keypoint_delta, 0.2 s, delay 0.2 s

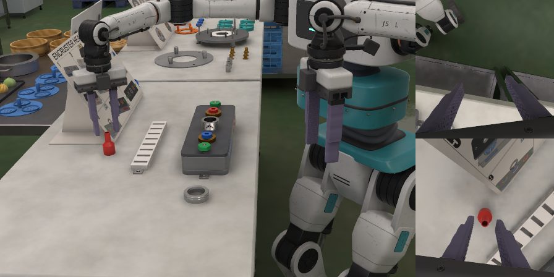R -295 559 1353, 0 100 0, 91 0 41, 41. L 203 459 976, -1 100 -1, 24 0 -97, 80. Base. Camera 633, -2 41 91, 100 4 0

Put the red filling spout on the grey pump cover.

R501522500529499513469499486 L500500500500500500500500500 B500500500
